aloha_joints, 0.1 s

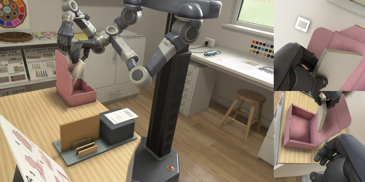R joints 55 47 -33 101 70 -112 -45, 441 -286 1013, 6 -3 -100, 48 87 0, 21, tips 15 29 124, 21 65 125, 4 65 125, -12 65 122, -27 68 109. L joints -17 45 -59 95 -31 -101 37, 489 -75 1012, 54 37 -76, -84 32 -44, 6, tips 16 -36 124, 20 -59 125, 4 -56 125, -12 -53 122, -27 -55 109. Torso joints 585. Base. Camera 933 900 1389, -59 -68 -43, -78 61 10
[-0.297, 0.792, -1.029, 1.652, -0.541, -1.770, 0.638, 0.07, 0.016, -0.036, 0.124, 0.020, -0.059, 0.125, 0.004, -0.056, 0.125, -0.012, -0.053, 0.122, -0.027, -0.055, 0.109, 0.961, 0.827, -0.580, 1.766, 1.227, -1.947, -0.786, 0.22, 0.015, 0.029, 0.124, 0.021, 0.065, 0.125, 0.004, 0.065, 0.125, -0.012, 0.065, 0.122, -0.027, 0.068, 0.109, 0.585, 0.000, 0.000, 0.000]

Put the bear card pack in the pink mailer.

[-0.384, 0.731, -1.099, 1.486, -0.732, -1.764, 0.876, 0.00, 0.014, -0.056, 0.116, 0.020, -0.048, 0.121, 0.004, -0.051, 0.122, -0.012, -0.051, 0.121, -0.028, -0.056, 0.109, 0.960, 0.827, -0.580, 1.769, 1.227, -1.947, -0.783, 0.21, 0.015, 0.029, 0.125, 0.021, 0.064, 0.125, 0.004, 0.065, 0.125, -0.012, 0.065, 0.122, -0.027, 0.068, 0.109, 0.585, 0.000, 0.000, 0.000]
